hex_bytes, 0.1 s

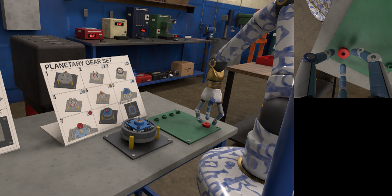R 297 411 947, -1 100 0, -72 0 70, 48, tips 0 -32 147, 27 16 147, -28 16 147. Base. Camera 444, 2 33 94, 100 -7 0

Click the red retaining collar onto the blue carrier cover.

8087FF822800800800AEC80081A8007DF7ED80081C7F0801800800800
